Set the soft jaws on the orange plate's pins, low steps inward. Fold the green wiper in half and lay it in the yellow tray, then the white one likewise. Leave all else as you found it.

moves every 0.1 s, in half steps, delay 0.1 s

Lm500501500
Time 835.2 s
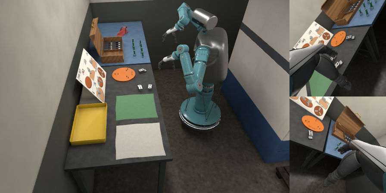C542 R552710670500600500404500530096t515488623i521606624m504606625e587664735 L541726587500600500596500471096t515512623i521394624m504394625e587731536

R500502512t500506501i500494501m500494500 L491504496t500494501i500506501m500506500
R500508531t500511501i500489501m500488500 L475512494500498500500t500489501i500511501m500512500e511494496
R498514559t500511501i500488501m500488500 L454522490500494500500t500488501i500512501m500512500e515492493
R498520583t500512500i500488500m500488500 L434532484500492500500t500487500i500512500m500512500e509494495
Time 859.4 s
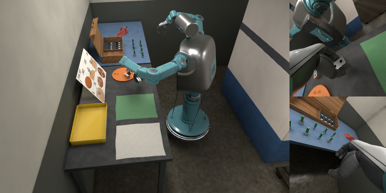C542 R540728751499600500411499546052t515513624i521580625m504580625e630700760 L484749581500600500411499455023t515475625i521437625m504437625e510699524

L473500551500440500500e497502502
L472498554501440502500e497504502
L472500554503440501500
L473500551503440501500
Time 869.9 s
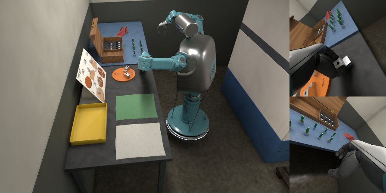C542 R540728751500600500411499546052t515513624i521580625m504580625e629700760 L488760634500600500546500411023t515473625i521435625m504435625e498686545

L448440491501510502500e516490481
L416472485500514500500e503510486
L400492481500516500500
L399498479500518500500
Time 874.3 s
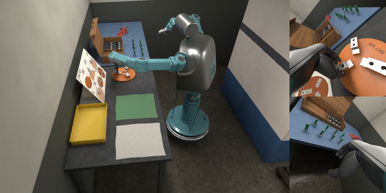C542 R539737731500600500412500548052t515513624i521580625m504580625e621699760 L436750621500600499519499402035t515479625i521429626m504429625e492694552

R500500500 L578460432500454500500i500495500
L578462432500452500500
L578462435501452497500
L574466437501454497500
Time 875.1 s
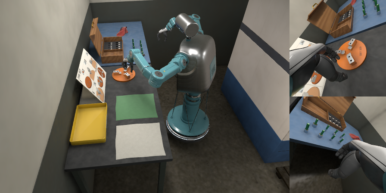C542 R540737730500600500412500547052t515513624i521580625m504580625e621699760 L463734597500600500571500429052t515487624i521419625m504420625e517701518

hold
L500500500
hold
hold
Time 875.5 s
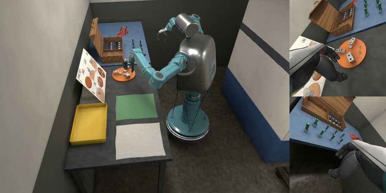C542 R539737730500600500412500547052t515513624i521580625m504580625e621699760 L464733595500600499573500432052t515487624i521419625m504420625e517702518

hold
L502500499
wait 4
L499500498
L500500496502498499500
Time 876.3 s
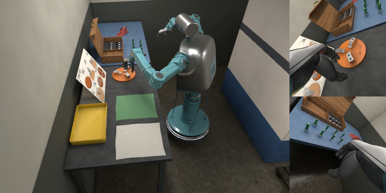C542 R539737730500600500412500547052t515513624i521580625m504580625e621699760 L465733595500600499573499432052t515487624i521419625m504420625e517702518

L499500491
L498502489502496499500
L497502488
L496502486502494499500
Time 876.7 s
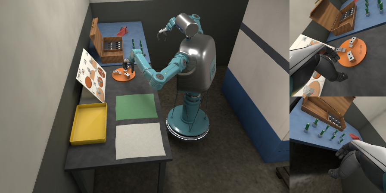C542 R539737730500600500412500547052t515513624i521580625m504580625e621699760 L464733593501600500575500434052t515487624i521419625m504420625e518704517

L496504486502492499500
L496504486502494499500
L497506488503494498500
L498506489505494497500
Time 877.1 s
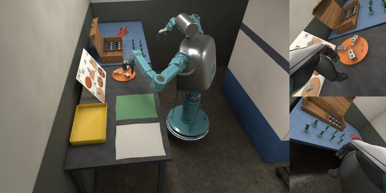C542 R539737730500600500412500547052t515513624i521580625m504580625e621699760 L464734591502600502578500437052t515487624i521419625m504420625e519707516

L500508496505496497500e505514497
L498508501505498497500e502508499
L499510505505498497500e501504502
L500510512e499496503
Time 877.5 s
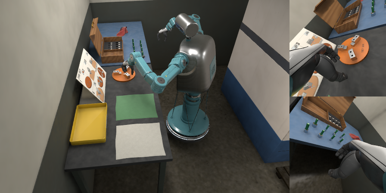C542 R539737730500600500412500547052t515513624i521580625m504580625e621699760 L463736590504600506579501439052t515487624i521419625m504420625e520709515

L501506518503502498500e495488503
L502504522503504498500e491478505
L502504527503504498500
L502502531502506499500
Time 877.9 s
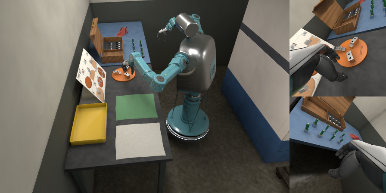C542 R539737730500600500412500547052t515513624i521580625m504580625e621699760 L464737594506600508579501438052t515487624i521419625m504420625e519707516

L503500536502508499500
L503498536500508500500e492432519
L504496535498508501500
L503488533498508504500
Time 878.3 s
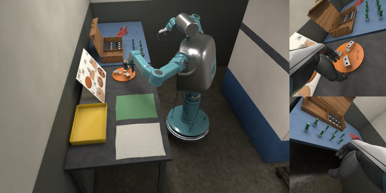C542 R539737730500600500412500547052t515513624i521580625m504580625e621699760 L464737602506599508575500434052t515487624i521419625m504420625e517698519

L503492533498508504500
L502490531496508505500
L503490528496508505500
L505490525496508505500
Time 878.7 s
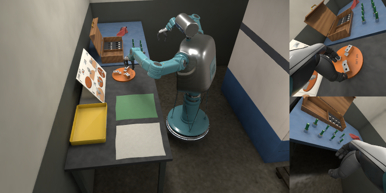C542 R539737730500600500412500547052t515513624i521580625m504580625e621699760 L465735608504600505571501429052t515487624i521419625m504420625e515686524

L503490521496506505500
L502492515495504503500
L503494512497502502500
L501494509497502502500
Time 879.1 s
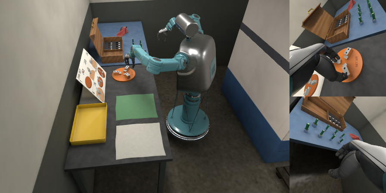C542 R539737730500600500412500547052t515513624i521580625m504580625e621699760 L466733612501600501568500427052t515487624i521419625m504420625e513680528

L501496506
hold
L500500500
hold
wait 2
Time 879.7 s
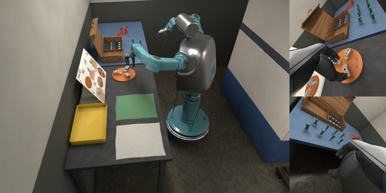C542 R539737730500600500412500547052t515513624i521580625m504580625e621699760 L466733613500600500567500426052t515487624i521419625m504420625e513679530

hold
hold
hold
L499502498
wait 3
B500502501
B500508505
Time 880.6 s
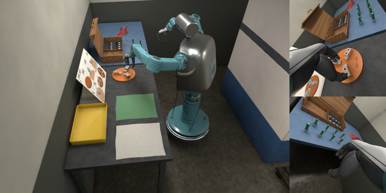C542 R539737730500600500412500547052t515513624i521580625m504580625e621699760 L466733613500600500567500426052t515487624i521419625m504420625e513679530

B499516511
B498524517
L499500498 B498532522
B497540527
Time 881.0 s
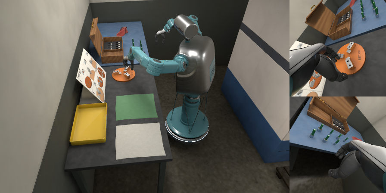C542 R532737720500600500410500544052t515513624i521580625m504580625e614699755 L463733600500600500570500429052t515487624i521419625m504420625e513679521

B496547531
B496553535
B496557539
B495561542
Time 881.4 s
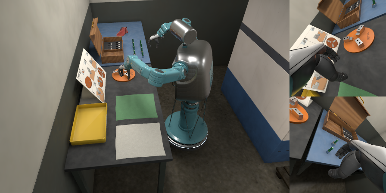C542 R514737692500600500406500535052t515513624i521580625m504580625e594699736 L457733565500600500577500436052t515487624i521419625m504420625e515679493

B494565545
B494568546
B494569547
B493569547
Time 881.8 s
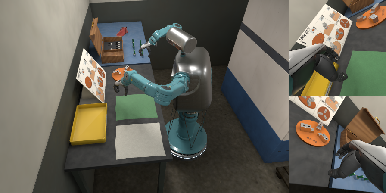C542 R494737650500600500402500521052t515513624i521580625m504580625e568699706 L456733517500600500585500448052t515487624i521419625m504420625e523679455

B493568547
B494566545
B495564543
B495560541
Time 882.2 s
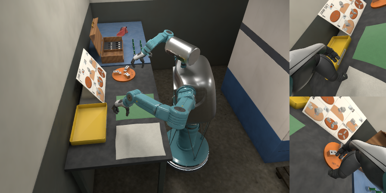C542 R481737605500600500400500507052t515513624i521580625m504580625e545699670 L461733467500600500592500460052t515487624i521419625m504420625e537679415

B495555538
B496550534
B497544530
B498537525
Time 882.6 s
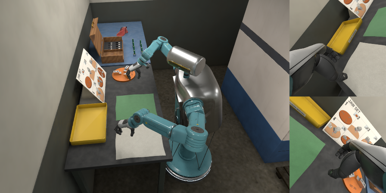C542 R475737568500600500400500496052t515513624i521580625m504580625e531699638 L471733429500600500596500471052t515487624i521419625m504420625e552679384

B498529520
B498521515
B499513509
B500506504
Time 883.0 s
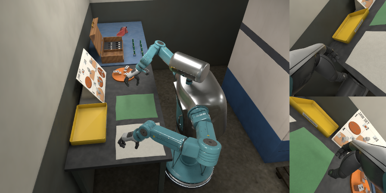C542 R473737549500600500400500490052t515513624i521580625m504580625e524699620 L477733410500600500597500476052t515487624i521419625m504420625e562679368

hold
hold
hold
hold
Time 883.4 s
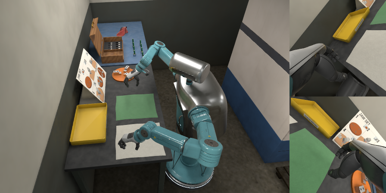C542 R473737548500600500401500490052t515513624i521580625m504580625e524699619 L477733410500600500597500477052t515487624i521419625m504420625e563679367

hold
L501500497
L500498493503496501500
L502498485504492500500
L505498478507488500500
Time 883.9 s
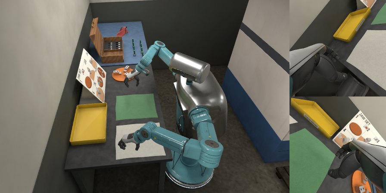C542 R473737548500600500401500490052t515513624i521580625m504580625e524699619 L477733409500600501598500479052t515487624i521419625m504420625e564679366

L507500473510484501500e523516491
L508500467512482500500e526520489
L509500464514478501500e530526487
L510504462517476501500e531534486
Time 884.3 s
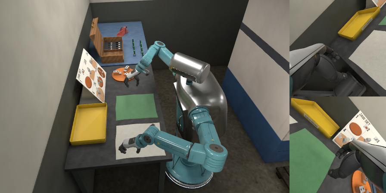C542 R473737548500600500401500490052t515513624i521580625m504580625e524699619 L479732402499600509600502490052t515487624i521419625m504420625e568683364

L512510462521476499500e528546485
L511514468522474498500e530552484
L508518474527474498500e522558487
L506522483531476498500e519566489
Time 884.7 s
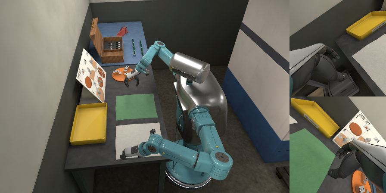C542 R473737548500600500401500490052t515513624i521580625m504580625e524699619 L481734396496597525600501510052t515487624i521419625m504420625e575693361

L501526495533478497500
L495528510535480496500e494578494
L489530528535484493500e484574500
L483530545537490492500e470576504
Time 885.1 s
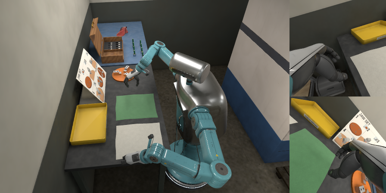C542 R473737548500600500401500490052t515513624i521580625m504580625e524699619 L481740397493588548597494525052t515487624i521419625m504420625e577709359

L474524565537496492500e454578509
L469516584534500491500e439572515
L467510601531504489500e425564522
L467500616526510489500e414550528
